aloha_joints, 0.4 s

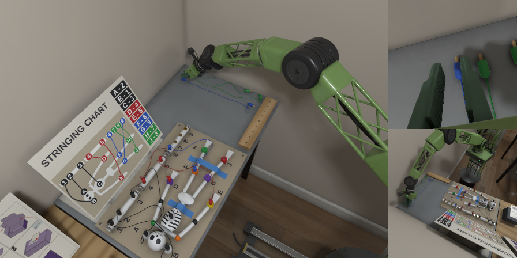R joints -1 63 61 45 19 -57, 1259 80 42, 65 24 -72, 34 -94 0, 21. Torso joints 548. Base. Camera 400 695 979, 47 -38 -80, -62 -78 0
[-0.021, 1.102, 1.068, 0.782, 0.326, -0.995, 0.21, 0.548, 0.000, 0.000, 0.000]

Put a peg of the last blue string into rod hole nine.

[-0.024, 1.113, 1.067, 0.783, 0.289, -0.973, 0.21, 0.548, 0.000, 0.000, 0.000]
